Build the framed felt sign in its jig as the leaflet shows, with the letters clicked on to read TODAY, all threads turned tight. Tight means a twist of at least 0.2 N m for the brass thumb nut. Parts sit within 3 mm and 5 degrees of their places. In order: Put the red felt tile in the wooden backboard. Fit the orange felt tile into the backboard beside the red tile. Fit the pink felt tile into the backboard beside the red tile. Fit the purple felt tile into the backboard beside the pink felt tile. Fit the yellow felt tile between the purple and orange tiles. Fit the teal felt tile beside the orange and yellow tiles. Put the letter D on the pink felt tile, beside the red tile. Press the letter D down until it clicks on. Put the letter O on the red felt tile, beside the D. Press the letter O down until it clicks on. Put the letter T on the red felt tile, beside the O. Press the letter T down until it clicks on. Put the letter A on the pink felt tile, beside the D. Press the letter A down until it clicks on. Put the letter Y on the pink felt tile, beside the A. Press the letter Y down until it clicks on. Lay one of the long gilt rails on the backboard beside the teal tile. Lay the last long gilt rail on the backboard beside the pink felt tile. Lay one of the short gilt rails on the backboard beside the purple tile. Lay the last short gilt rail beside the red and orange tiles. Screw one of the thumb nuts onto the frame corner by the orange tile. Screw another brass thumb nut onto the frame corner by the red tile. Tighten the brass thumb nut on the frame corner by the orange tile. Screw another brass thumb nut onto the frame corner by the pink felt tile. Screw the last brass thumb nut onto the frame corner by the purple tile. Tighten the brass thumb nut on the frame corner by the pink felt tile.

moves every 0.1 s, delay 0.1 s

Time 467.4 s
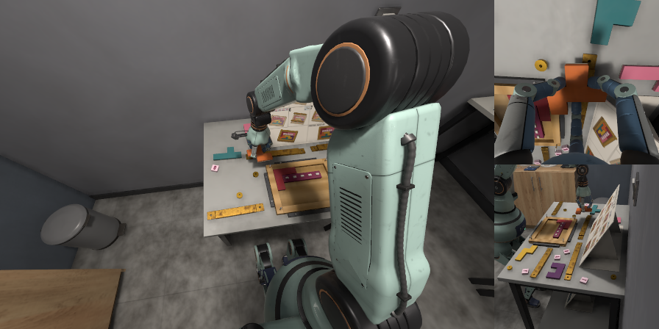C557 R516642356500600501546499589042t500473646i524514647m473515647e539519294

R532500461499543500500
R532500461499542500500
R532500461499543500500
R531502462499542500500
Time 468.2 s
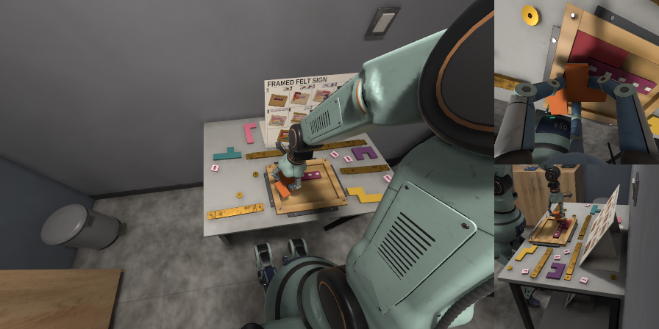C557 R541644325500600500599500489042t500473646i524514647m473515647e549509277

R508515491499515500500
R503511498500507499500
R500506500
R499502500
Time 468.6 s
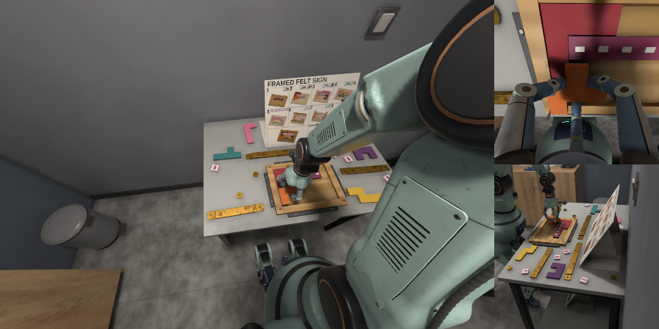C557 R546650319500600500593500462042t500473646i524514647m473515647e550510279

hold
hold
R502501499501500503500
R504501498502499506500
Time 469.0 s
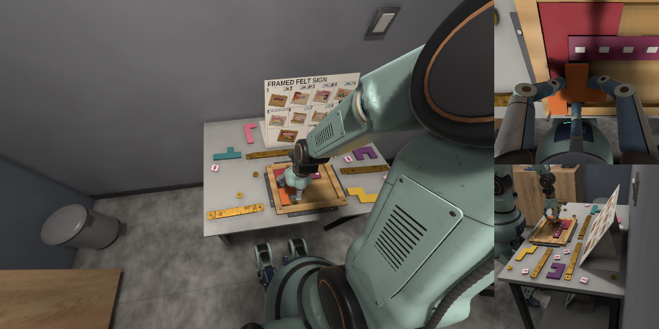C557 R546650319500600500593500462042t500473646i524514647m473515647e549510280

R505501498502499505500
R503501499502500503500
Ri493496497
R500500500500500501500
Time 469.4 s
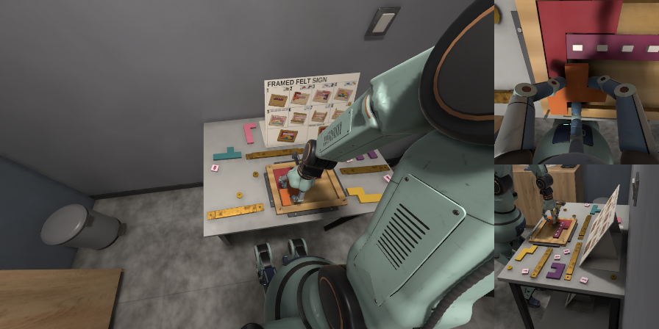C557 R547651319493600503593507463042t500473646i524514647m473515647e551510279

hold
hold
R501501500500501499500
R501503500500502498500
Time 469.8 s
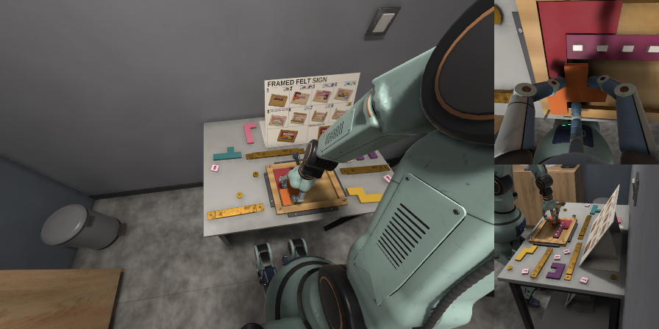C557 R547651319493600503592508463041t500473646i524513646m473515647e551510279

R500504500
R499504500500501499500
R500503500
R500503500
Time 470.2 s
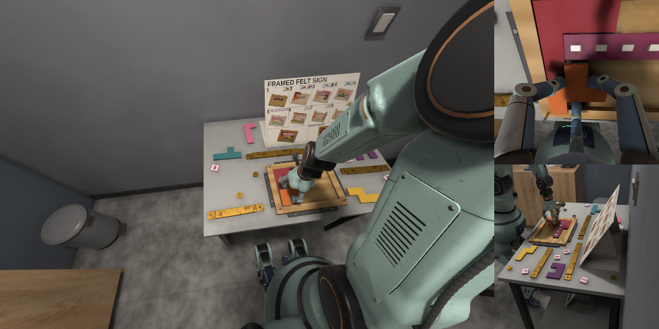C557 R547652319495600503592506461041t500473646i524513646m473515647e551510281

R499502500i492498498m509495498
R498501500
hold
hold
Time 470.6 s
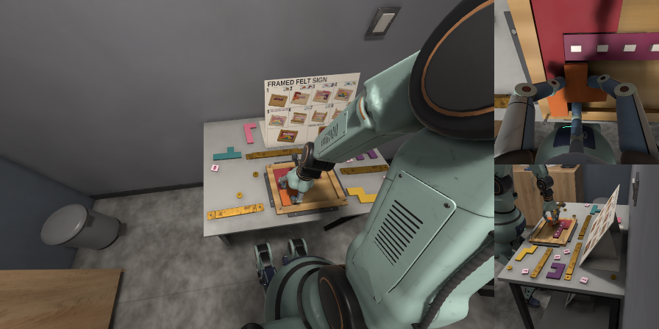C557 R547653319495600503592506461041t500473646i525513647m474515646e551511281

Ri490499497m508493498
hold
Rt500504499i493499498m506495498
R499500500t500501499i498500499m502498499
Rt500499500i501500500m499501500
R499500499t500497500i503502500m498502500
Rt500495500i504503500m496502500
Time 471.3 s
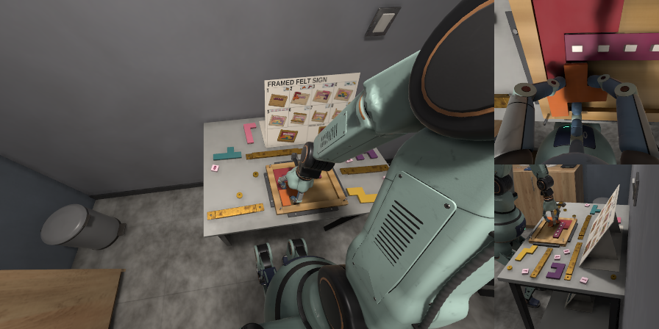C557 R547653319495600503592506461043t500472646i526513647m473516646e551511281

Rt500493500i505505500m495502500
Rt500495500i503503500m498501500
Rt500498500
Rm501499500
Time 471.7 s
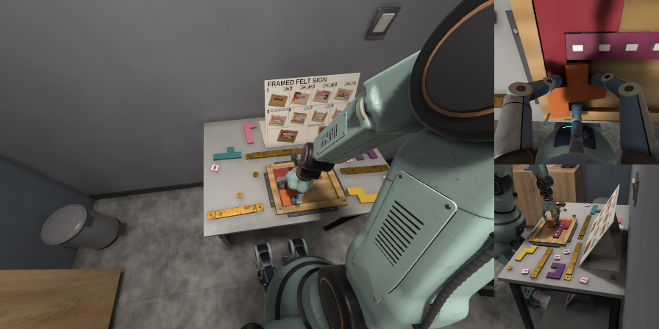C557 R547653318495600503592506461055t500465646i530517647m469518647e551511281

hold
R502500500
R503500499
R504500498
R503500499
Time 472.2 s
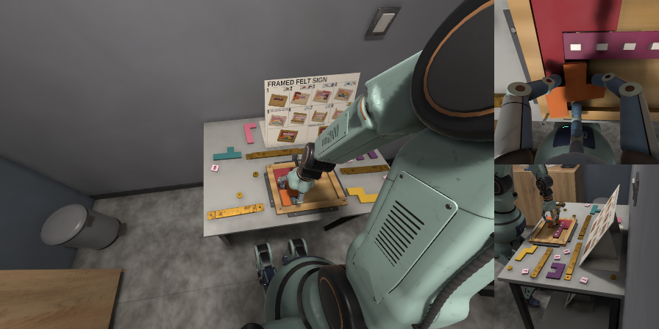C557 R547653318495600503592506461054t500465646i531517647m470517647e551511281

hold
hold
R498500500
R497500501
R497500502
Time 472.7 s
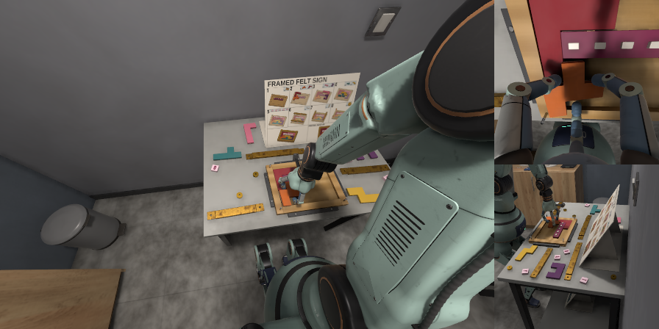C557 R547653318495600503592506461054t500465646i531517647m470517647e551511281

R497500501
hold
hold
hold
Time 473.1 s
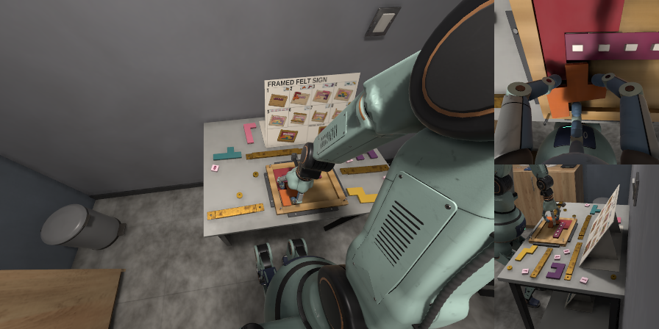C557 R547653319495600503592506461054t500465646i531517647m470517647e551511281

R500500502
R499500504
R499500504
R500500504
R500500502
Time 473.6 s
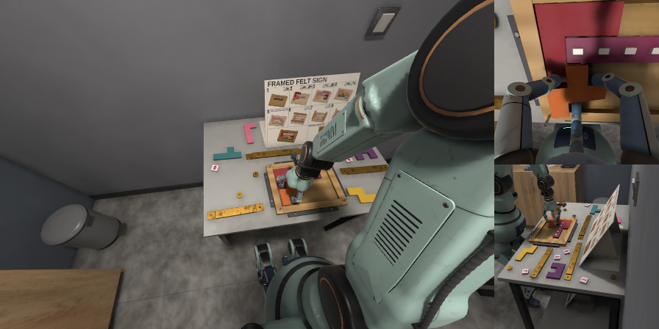C557 R546653320495600503592506461055t500465646i531517647m470517647e551511282

hold
R500500498
R500500497
R501500496
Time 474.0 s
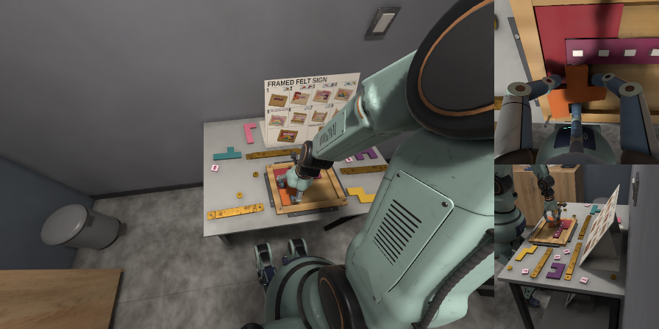C557 R546653320495600503592506461055t500465646i531517647m469518647e551511282

R501500496
hold
hold
hold
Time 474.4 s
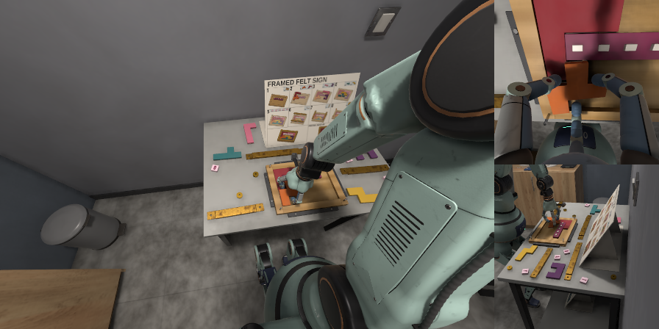C557 R547653319495600503592506461055t500465646i531517647m469517647e551511281

R499493500498500497500
R499487499496500495500
R499490493498500496500
R500497486
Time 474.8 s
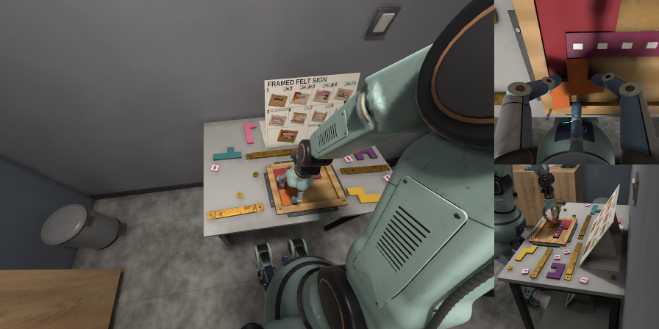C557 R547649317500600500592500461055t500465646i531517647m469517647e550509277

R500500485
R499501488
R499504493
R500507498
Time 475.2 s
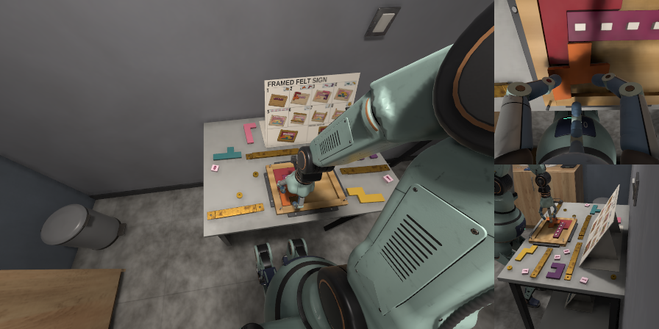C557 R546649312500600501592500461055t500465646i531517647m469517647e550508275

R500508500
R500507500
R500506500
R500504500
